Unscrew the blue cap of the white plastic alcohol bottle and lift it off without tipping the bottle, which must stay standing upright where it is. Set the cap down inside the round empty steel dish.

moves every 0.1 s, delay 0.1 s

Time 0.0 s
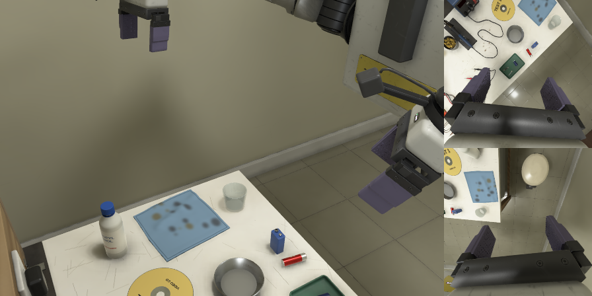C536 R458582460489599487431501572094e487561540 L549588355455587520543501590094e627595312

hold
B500496494
B500486479
B500474461
B501466449
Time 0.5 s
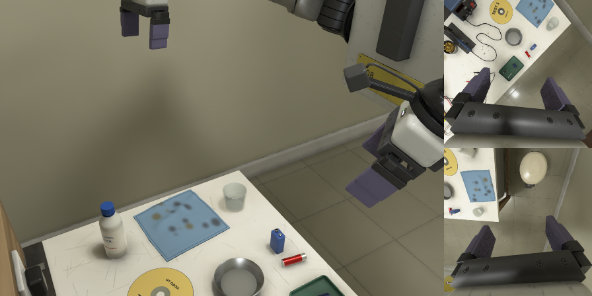C536 R456583472488599488435502576094e489561552 L541587362457587522548502588094e616595316

B502466449
B502473460
B502486478
hold
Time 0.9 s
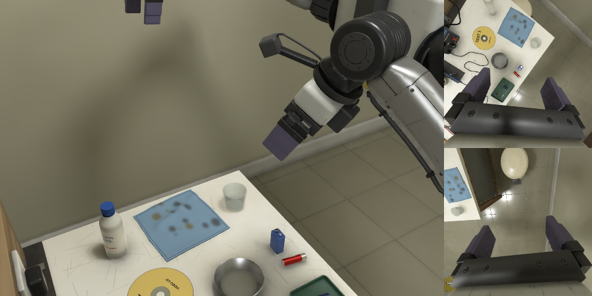C536 R451582503487599490445501583094e494561575 L523588384460587528558501581094e592595327

hold
hold
hold
hold
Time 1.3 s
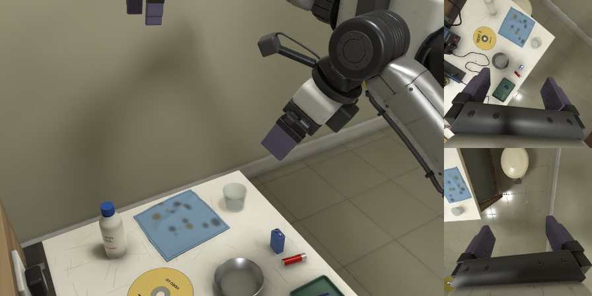C536 R452583500487599489444502583094e494561575 L524587381460587527558501582094e593595326

hold
hold
hold
hold
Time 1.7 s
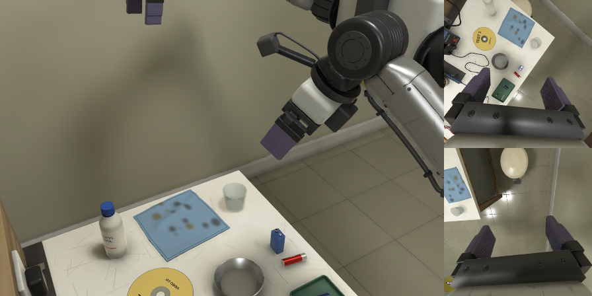C536 R452582501487599489444501583094e494561575 L524588382460587527558501582094e593595326

R500504489497499502497 L491501501496504505496
R500509476493497505491 L482502501491509510487
R500514464490496508500 L471504502485514514500
R501517456488496510484 L463506502481518516477
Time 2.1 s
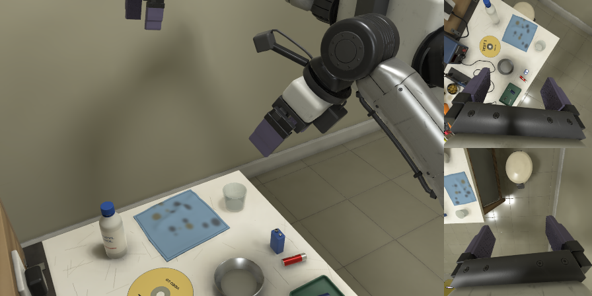C536 R451585494482597483442504581094e493562574 L518588382453585524564514575094e590596327

R501522449486495512500e491513487 L456509503477522516500
R501525445484494514483e490517485 L452511504473525514480
R501528444484495514500e489520482 L451513504471526510500
R501530444485495514494e488523478 L452514504472527507487
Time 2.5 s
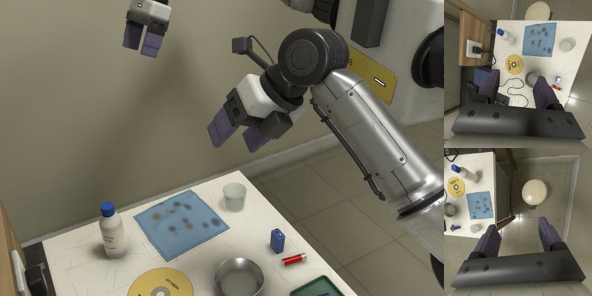C536 R452596469465585459434509575071e488570566 L497593384441580511578553532061e575600333

R501531445485495514500e489525477 L453517504473528503500
R502532447485495514493e489530474 L454518504473528499490
R502534449486496514500 L456520505474529495500
R502534449486496514500 L457521505476531491500
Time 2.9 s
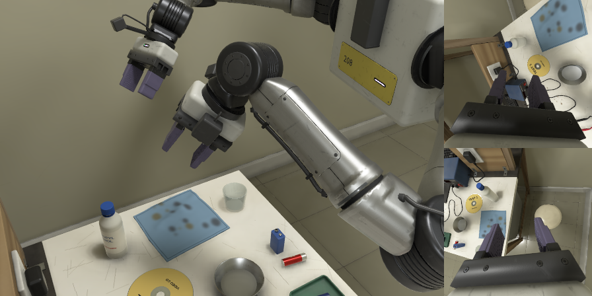C536 R452610446453566441427509568058e483582554 L477601387445583504580555476042e561598340

R502537450487496514500 L458524504478532487500
R502537451487497514500 L459524504481532484500
R502538453487497513500 L463524504485532483500
R501539454487497513500 L467522504488531482500
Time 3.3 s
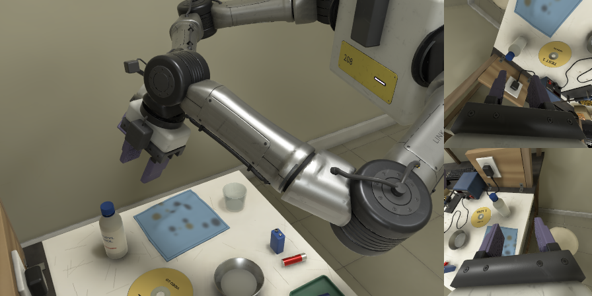C536 R452623428447547430423507563058e482597544 L462610388462593500569528433042e549594348

R501539455488498513500 L471521504491529481500
R502539458489499513500 L473519504494526481500
R502534465490499511500 L478516503497522484500
R502528473492499509500 L484512503499517488500
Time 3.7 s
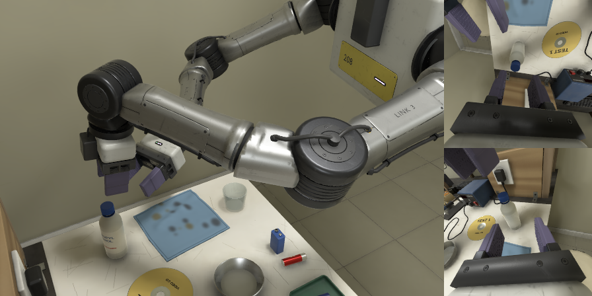C536 R453641407442522421420502559058e491626524 L448619390491600500536503407042e530587369

R501520482495500506500 L490509502500511492500
R500513489497500504500 L493505501500507495500
R499506495 L496503500
L498501500500501499500
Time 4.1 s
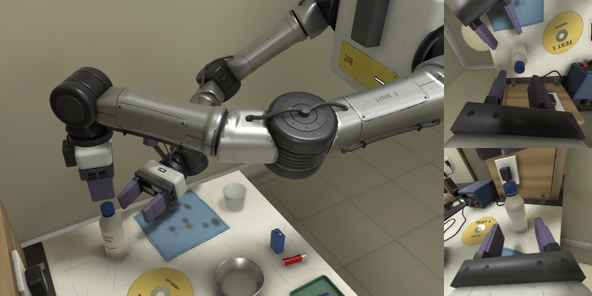C536 R453647402442514420419500559058e497634519 L445622391500600500525500403042e526585378

R500500500
hold
hold
R495502493 L500503500
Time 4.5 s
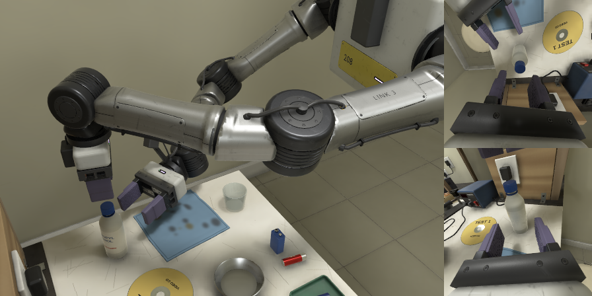C536 R453647402442514420419500559058e497634518 L445622391500600500525500403042e525585379

R490504486 L500507499
R486505478 L501511498
R485505475 L501514498
R486505477 L501516498
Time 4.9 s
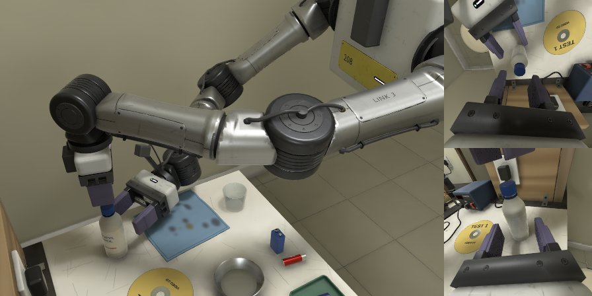C536 R449649395442514420419500559058e498634512 L445626390500600500525500403042e526587378

R488505481500500500471 L500516499
R491504486 L500514499
R494503490 L501512500499500500470
R496502496500501500500 L501509499
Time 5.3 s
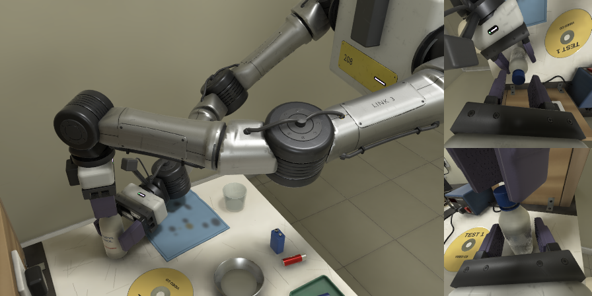C536 R444651387442514420419500559058e501633500 L445632390500600500525500403042e526590378

R499500499 L500506500
L500503500
R500500500
hold
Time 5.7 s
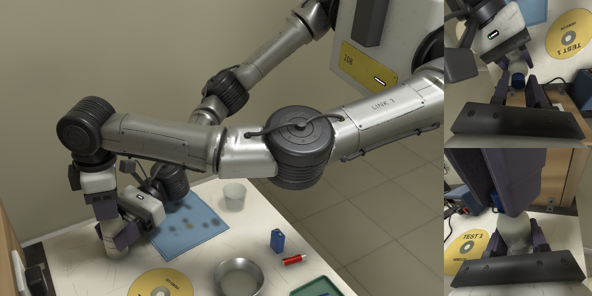C536 R443651387441514420420500559040e501633498 L446634390500600499525499403027e526591378

hold
hold
hold
L500500500500487500500
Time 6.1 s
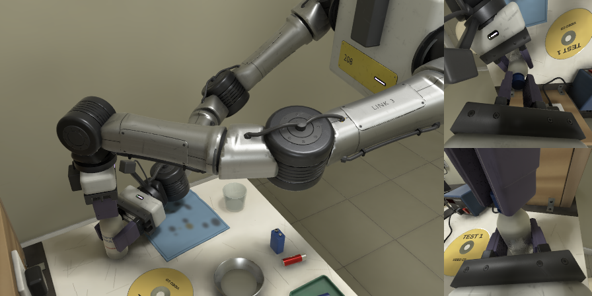C536 R443651387441514420420500559040e501633498 L446634390500600499525499403023e526591378

L500500500500471500500
L499500500501457500500
L499500500501448501500e500506501
L500500500500445501500
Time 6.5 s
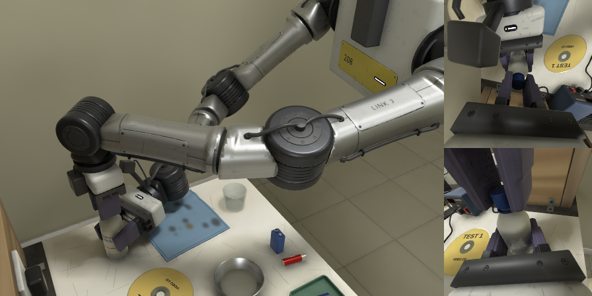C536 R443651387442514420419500559040e501632498 L446634390500600500566500425023e526592378

L500500500500444500500
L500500500500444500500
L499500500500444501500
L499500500500444501500
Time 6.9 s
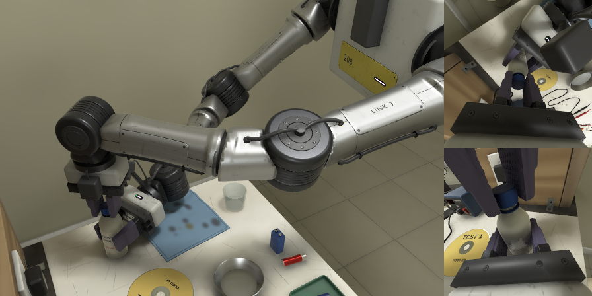C536 R443651387441514420420500560040e501633498 L446634390501600500600499508023e526594379

L500500500500444501500
L499500500500444501500
L499500500500445501500e500507502
L499500500499444501500
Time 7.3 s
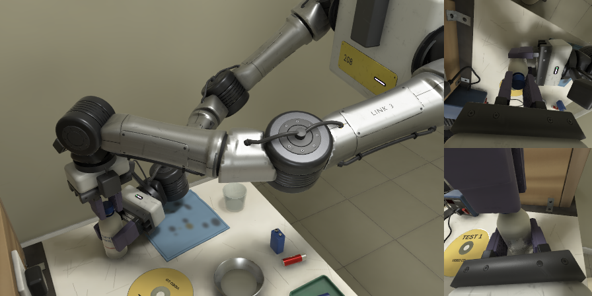C536 R443651387441514420420500560040e501633498 L446634390501600500569499572023e526594379

L499500500499444501500
L499500500499444501500
L499500499499444501500
L499500499499444501500
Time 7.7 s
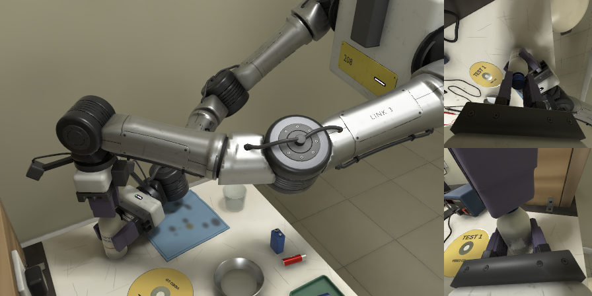C536 R443651387441514420420501560040e501633498 L446634390500600500483500599023e526597380

L499500499499444501500
L499500499499444501500
L499500499499444500500
L499500499499444500500e499505505
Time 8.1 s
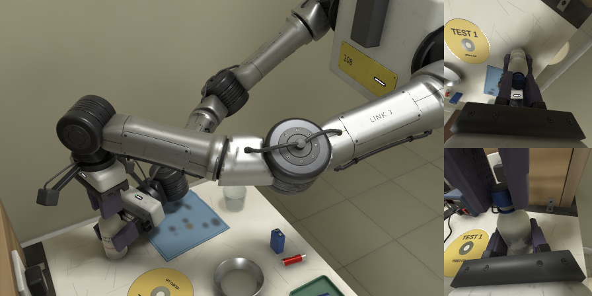C536 R443651386441514420420501560040e501632498 L446634390500600500422500563023e526598381

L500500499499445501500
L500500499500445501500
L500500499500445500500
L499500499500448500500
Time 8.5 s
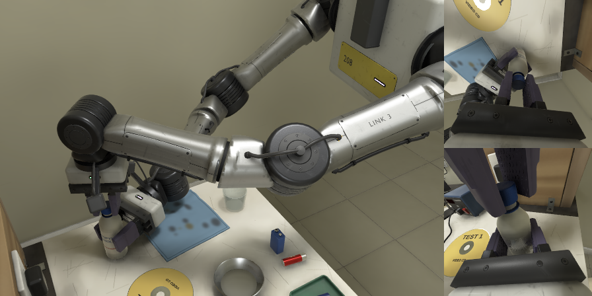C536 R443651386441514420420500559040e501632498 L446634390500600500403500476023e526600382

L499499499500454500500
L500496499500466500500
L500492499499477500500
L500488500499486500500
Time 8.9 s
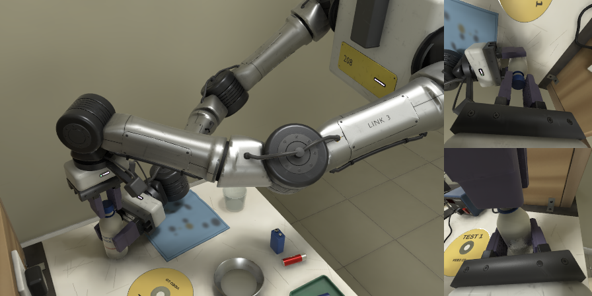C536 R443651386441514420420500559040e501633498 L446632390500600500428500430023e526601383

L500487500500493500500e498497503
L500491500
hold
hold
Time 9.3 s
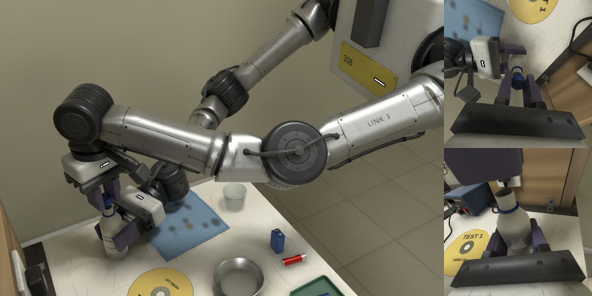C536 R443651387441514420420500559040e501633498 L446628390500600500433500426023e525600384

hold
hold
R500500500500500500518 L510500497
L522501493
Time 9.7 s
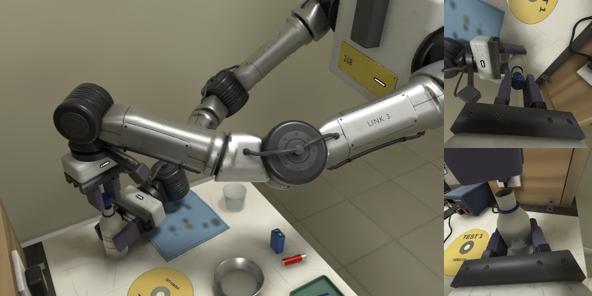C536 R443651387441514420420500559040e501633498 L447628389500600500433500426024e526601382

L534504488
L541504485e531522459
L547504484e537512451
R501499501 L550505483e541503448
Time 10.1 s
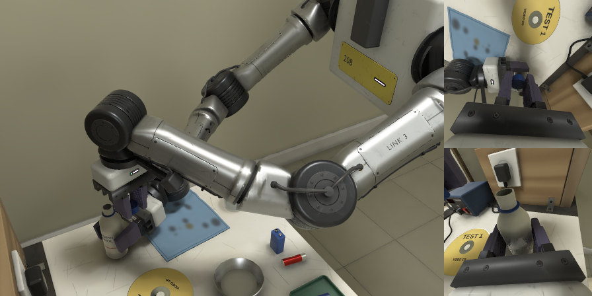C536 R443651387441514420420500559052e501633498 L461629384499600499433499426023e535609370

R504498506501500499500 L552505483e544496449
R509497513503500498500 L552506483e545491453
R514495521505500497500 L552507484e546495460
R518493526506500496500 L550510484
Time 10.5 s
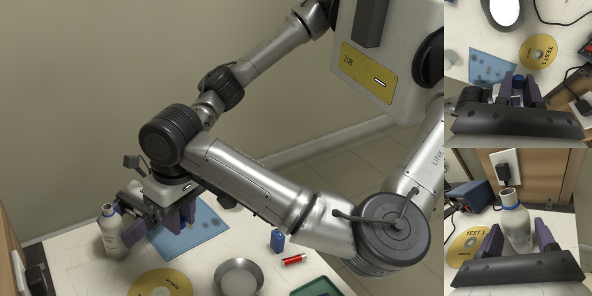C536 R447649391442518421420500559058e497630506 L485632376499600499433499426023e557608345

R520490529510500493500 L548517485
R520487529513500491500 L543526486
R517487525513499491500 L533536489
R514489519512499491500 L521542493
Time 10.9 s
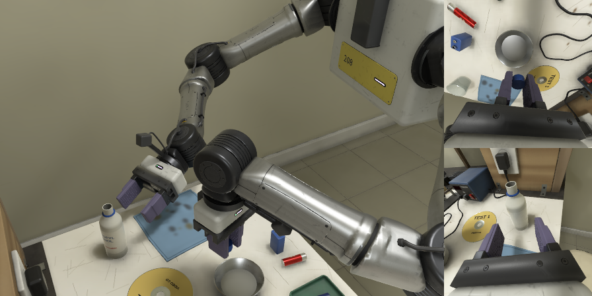C536 R455645402444534425420500560058e489621516 L501640371499600500433499426023e572611337

R510491515510500492500 L511541496
R507493512508500494500 L504536498
R504496506505500497500 L501528499
L500520500e503512505
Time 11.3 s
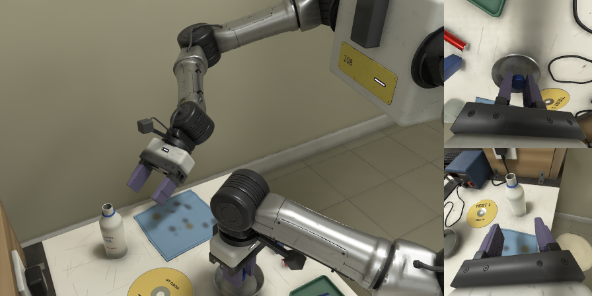C536 R459642408449549430419500559058e484609521 L506657369500600500433500426023e580617336

L500513500
R501500500 L500507500
L500503500
hold
